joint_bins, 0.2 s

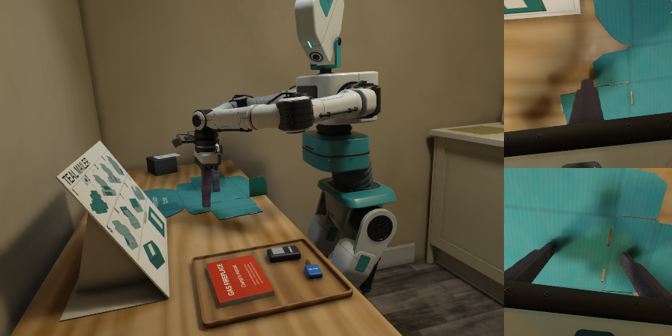R joints 85 27 -91 87 -95 86 -124, 498 -114 15, 1 0 -100, 8 -100 0, 127. L joints 88 32 -92 83 -94 84 -122, 546 173 39, 8 0 -100, 13 -99 1, 0. Torso joints 357. Base. Camera 591 1208 393, -18 -95 -24, -98 20 -6

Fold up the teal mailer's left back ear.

128 128 128 128 128 128 128 255 121 125 125 122 123 120 126 0 128 128 128 128
